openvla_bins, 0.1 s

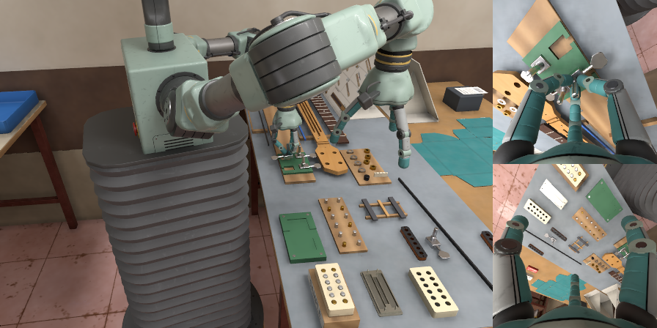R 259 -47 743, 2 84 55, -32 -51 80, 142, tips 0 -82 147, 71 41 147, -71 41 147. L 142 -47 1266, 9 88 47, -99 7 8, 8, tips 0 12 146, 10 -6 146, -11 -5 146. Base. Camera 709, -2 -84 -55

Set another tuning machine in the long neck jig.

128 128 128 128 128 128 255 128 128 128 128 128 128 128 128 128 127 127 130 129 131 131 0 128 128 128 128 128 128 128 128 128 128 128 128
